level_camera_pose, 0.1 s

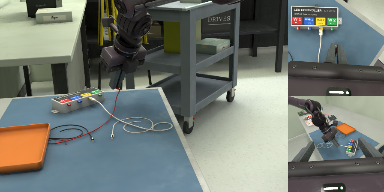R -8 103 1234, -39 26 -88, -91 4 42, 110. L -91 329 1026, -30 87 40, 80 0 60, 4. Camera 400, -1 34 94, 100 4 0
R498526558461526412409504542110 L477582507470587540580500560004

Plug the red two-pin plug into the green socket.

R498526558461526412409504541110 L472588510469587539578500563000
